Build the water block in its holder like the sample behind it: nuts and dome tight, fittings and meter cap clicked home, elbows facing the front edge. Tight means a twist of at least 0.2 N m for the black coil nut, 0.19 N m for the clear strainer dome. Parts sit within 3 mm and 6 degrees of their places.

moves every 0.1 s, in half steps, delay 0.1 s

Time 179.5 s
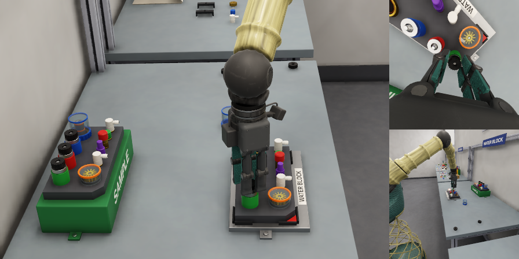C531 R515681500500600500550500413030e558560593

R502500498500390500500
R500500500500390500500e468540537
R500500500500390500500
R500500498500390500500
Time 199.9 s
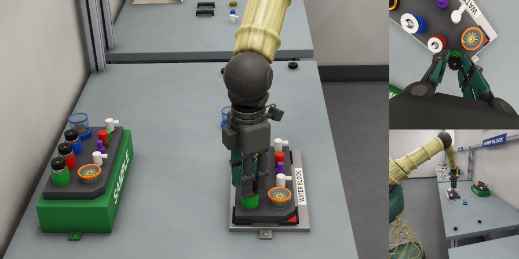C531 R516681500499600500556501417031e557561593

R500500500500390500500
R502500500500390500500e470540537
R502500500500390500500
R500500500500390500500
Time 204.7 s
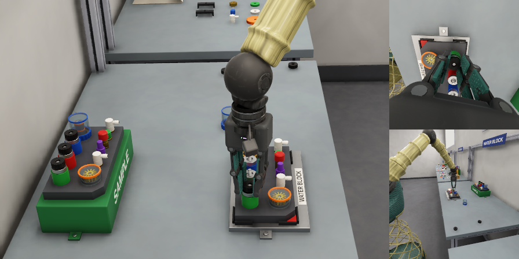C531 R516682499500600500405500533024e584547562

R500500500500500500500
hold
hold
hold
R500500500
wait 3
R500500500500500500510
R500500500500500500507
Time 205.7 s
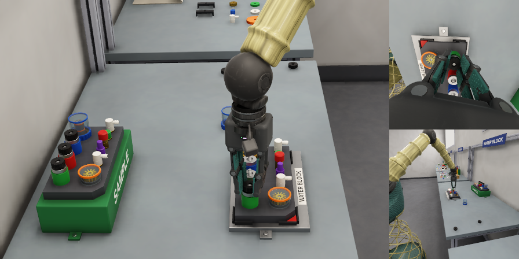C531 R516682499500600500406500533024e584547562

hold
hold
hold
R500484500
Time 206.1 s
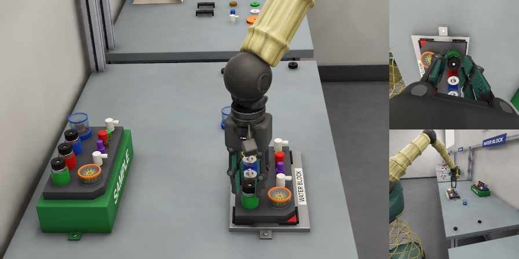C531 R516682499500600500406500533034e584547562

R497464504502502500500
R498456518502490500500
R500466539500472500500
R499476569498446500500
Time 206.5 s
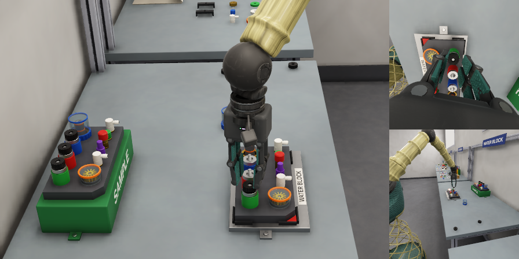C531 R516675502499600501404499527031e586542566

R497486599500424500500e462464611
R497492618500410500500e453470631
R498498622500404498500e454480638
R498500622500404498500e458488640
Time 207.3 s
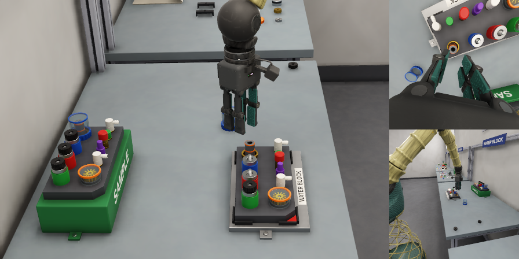C531 R514673551499600499450499414031e570536626

R498506622502404500500e484528652
R498508622502404500500
R498510622500404500500
R498508622502404500500e509550651
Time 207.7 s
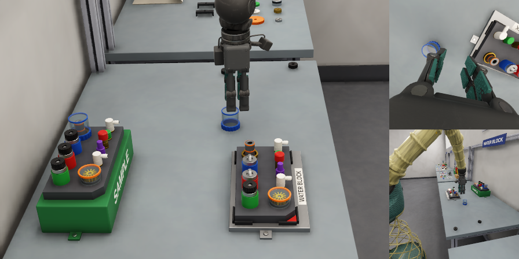C531 R514675578499600500520500402045e568543659

R496508622502404500500
R496510622502404500500
R497512618502406500500e531560631
R498512614502410500500e535566623
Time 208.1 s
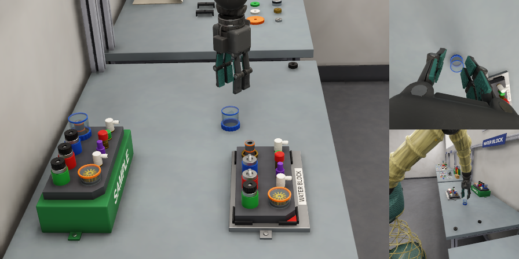C531 R513677605499600499580500441045e573556691

R496512613502412500500e541566614
R496512611502412500500e546566605
R498512612502412500500e551568600
R499512610502412500500e555574594
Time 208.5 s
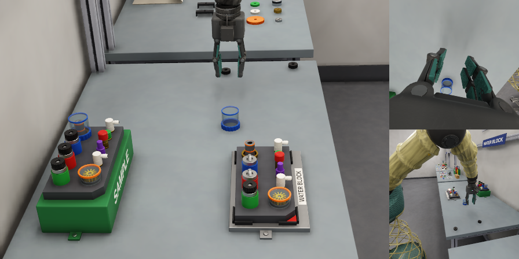C531 R512680630500600499600500504045e584572716

R497516609502414500500e556576587
R495518607504418501500e554578576
R495518595504426501500e549572563
R499518579502436500500
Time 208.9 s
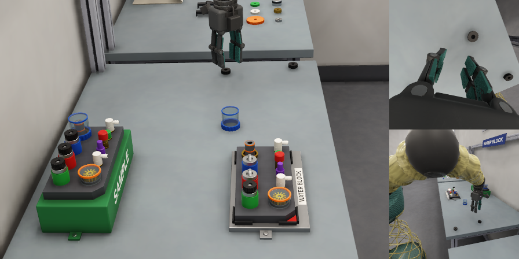C531 R511684654500600499578501563045e596590734

R499516557502456500500
R499514535502474500500
R499510514502488500500
R502508502
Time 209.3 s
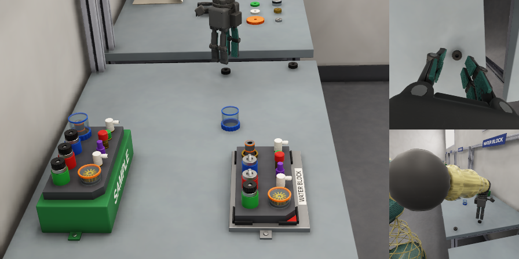C531 R511688665500600499555501583045e600598739

R502504498
hold
R501498496
hold
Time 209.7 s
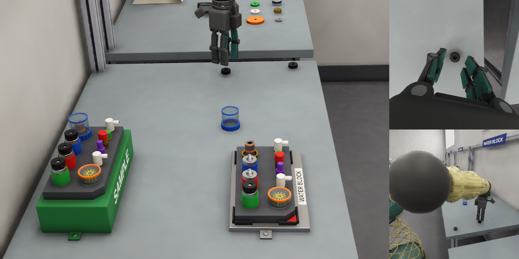C531 R511689665500600500555500583045e600597738

hold
hold
hold
hold
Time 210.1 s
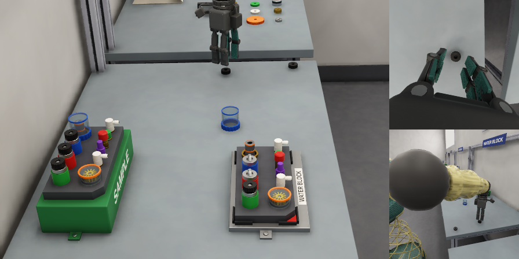C531 R511688665500600500556500583045e600597739

hold
hold
R503496495
hold
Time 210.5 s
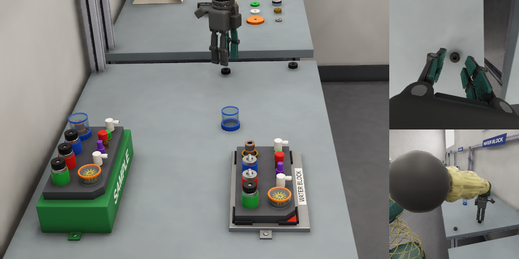C531 R511689665500600500556500583045e600597738

hold
hold
hold
R499508504500500500493
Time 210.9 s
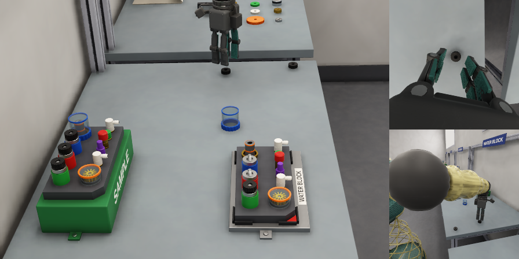C531 R511688665500600500556500583045e600597738

R501518506
R501528504e498512502
R502534500e494510499
R502532498e493504496
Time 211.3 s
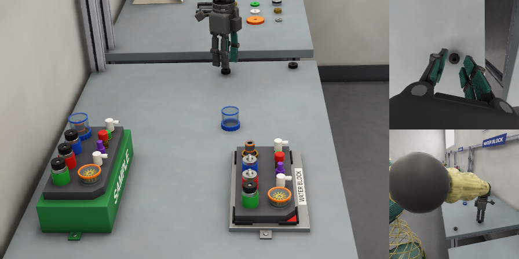C531 R511693666500600500556500583038e599599738

R500524500e495500497
R500514500e495502497
R500506498500500500482e498504500
R500500498500498500500
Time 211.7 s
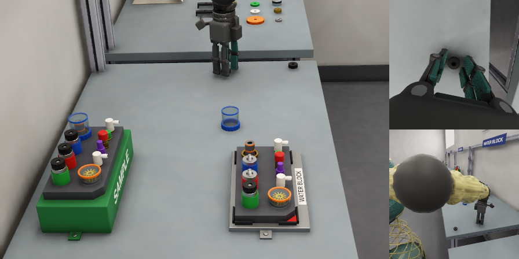C531 R511698666500600500556500583038e598599738

hold
hold
hold
R500500498500498500494
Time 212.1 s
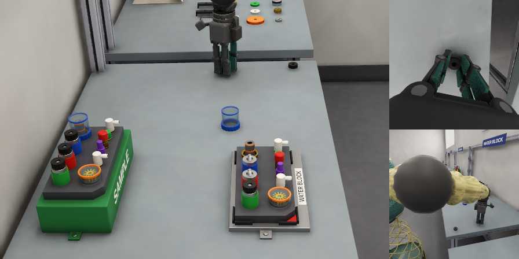C531 R511698666500600500555500584024e598599738

hold
hold
hold
R503482484
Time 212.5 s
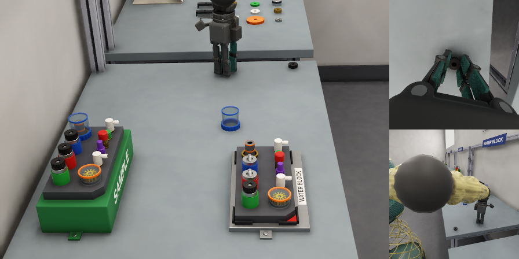C531 R511698665500600500554500584024e598599738

R503466464500498500500
R504460429502494500500
R506462397500490500500e448432443
R506466379500488500500e438438431
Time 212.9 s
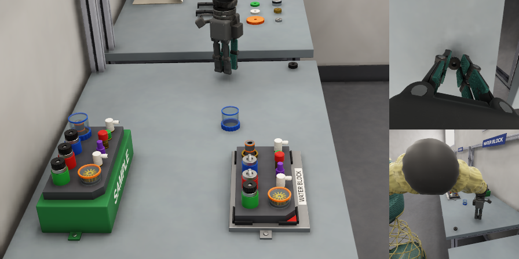C531 R511691652500600500551500586024e591587729

R509470373500488500500e438442424
R509472373498488500500e440446421
R507474375498488500500e445454420
R504478376498488500500e445462416
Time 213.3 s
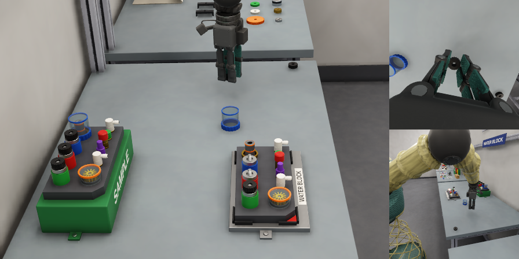C531 R513685625500600501542499591024e577574710

R503482380498488500500e448464412
R503484382498488500500e451468409
R503482380498488500500e453472407
R505480374498488500500e456474404
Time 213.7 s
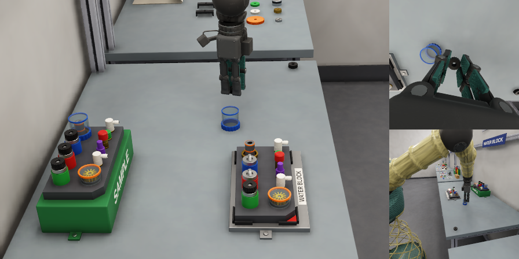C531 R513681598500600501534499594024e566566689

R507480373498488502500e461478400
R507484375498488502500e465484401
R502484378498488500500e467488400
R504486376500488500500e469492398
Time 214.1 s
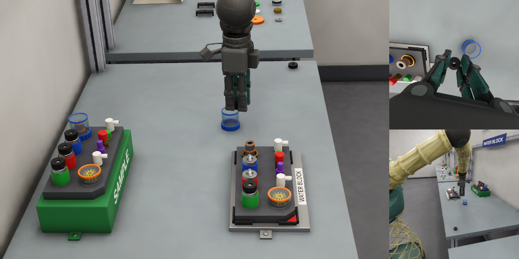C531 R515678571500600500525500597024e557562667

R505486374500488500500e472496396
R504486376498488502500e476500397
R502488376498488502500e479504398
R502492376498490500500e484508395
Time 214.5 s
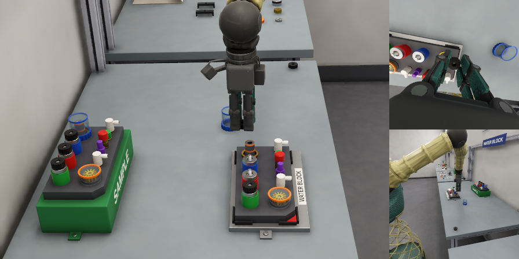C531 R516675543500600501516499599024e552562643

R502492378498490500500e488512396
R504496389500488502500e490516406
R504500407500490502500
R501506435498494502500
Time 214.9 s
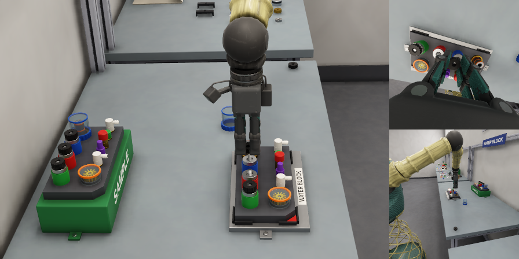C531 R517675519500600501508499600024e550565622

R500510459
R500510482
R499508496500498500500
hold
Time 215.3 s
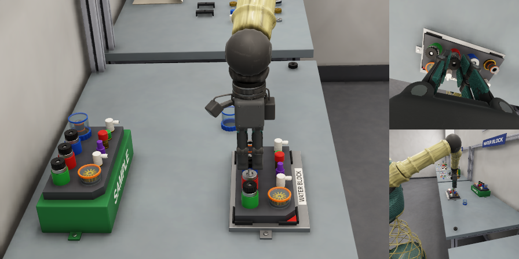C531 R517677513500600500506500600024e549567617

R500502502
hold
R500500500
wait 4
R500500502
hold
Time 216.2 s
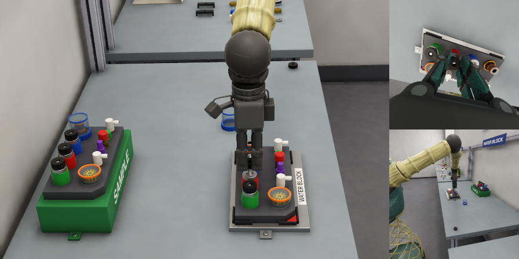C531 R517677514500600500506500600024e549567617

R502500500
hold
hold
R500504498
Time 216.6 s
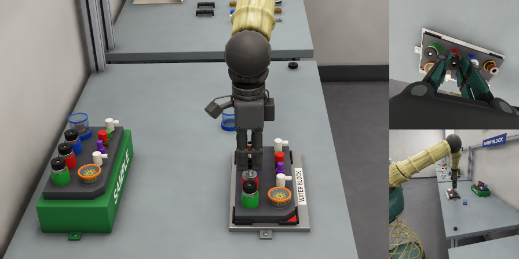C531 R517677514500600500506500600024e549567617

R501508496500504500500
R501510496500516500500
R502508498500534500500e504494493
R502508498500562500500e509484485
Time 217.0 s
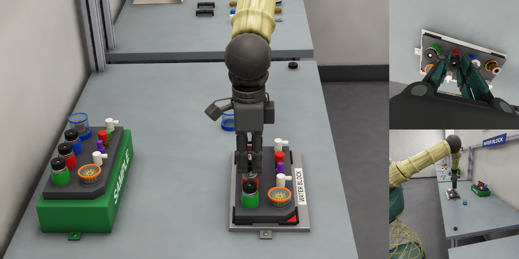C531 R517679513500600500515500599024e549567615

R502508500500588500500e515474474
R502512500500602498500e521470467
R502510500500608498500e526466462
R502506500502612500500e531462457
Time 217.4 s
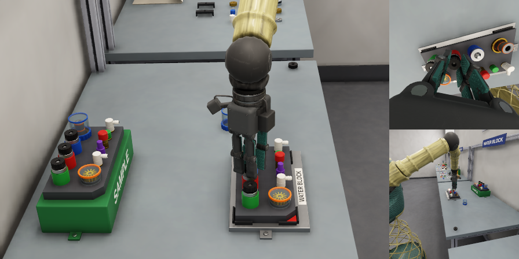C531 R517680513500600500573500568024e554560609

R502506500502614498500
R502508500502616498500
R502508502502616498500
R502508502502614498500e540466445
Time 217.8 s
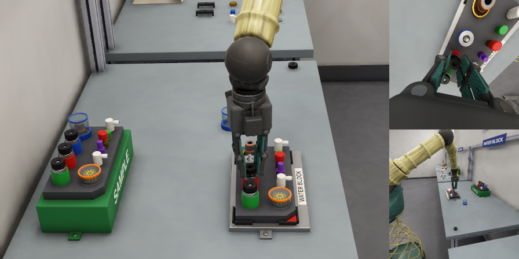C531 R517680513500600499599500489024e562551599

R502508502502614498500e540470443
R502508502502616498500e543474439
R502508502502616498500
R502508502502616498500
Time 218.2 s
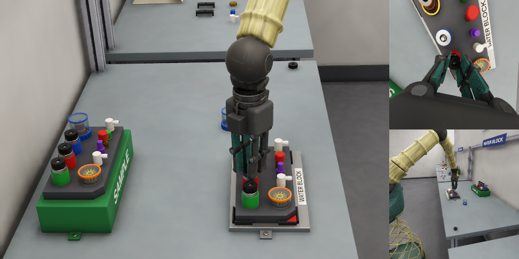C531 R517680513500600499556500417024e571544586

R500508502502616498500
R500508502502616498500
R499508504502614500500e548492434
R499508504502614500500
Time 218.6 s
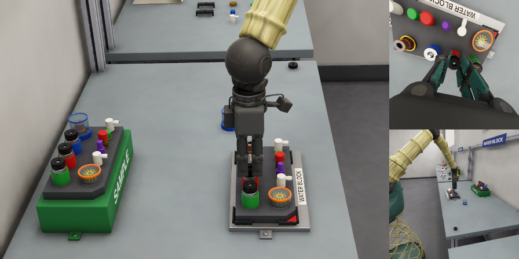C531 R517680513500600499473499404024e582541573

R499508504502614500500
R499508504502606500500
R499508504502596500500e537510448
R499508504502590498500e518508471
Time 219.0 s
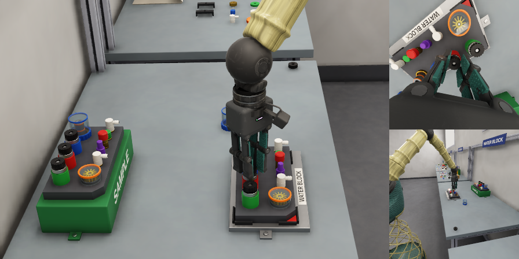C531 R517680513499600499411499454024e592541560

R499508504502588498500e507506487
R499508504502588498500e502506490
R499508504502588498500e501504494
R499508504500588498500e498504498
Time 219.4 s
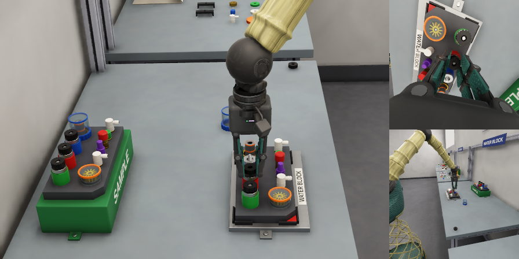C531 R517680513499600500402499519024e593542558

R499508504500580498500e499504496
R499508504502548500500e499504496
R499508504502516500500e498504498
Re498504498
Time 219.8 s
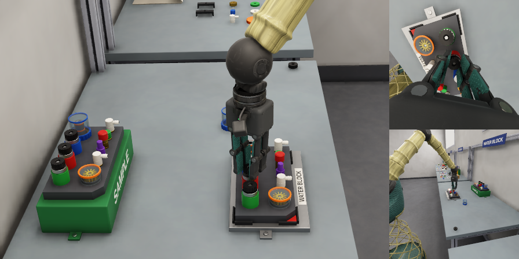C531 R517680513499600500421500561024e593542558

hold
R499506504500490500510
R499504504500450498506
R499500504502408498500
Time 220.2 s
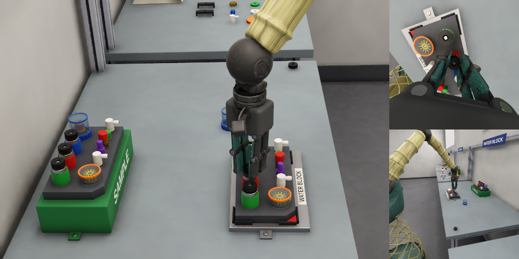C531 R517681513499600500417500555030e591542561

R500496500500390500500
R502496498500390500500e452498566
R502498498500390500500
R500500500498390500500
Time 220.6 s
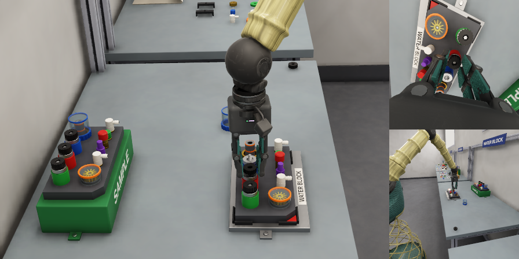C531 R517680513500600501403500478030e581541574

R500500500498390500500
R500500500500392500500e451518564
R500500498500392500500
R500500498500390500500
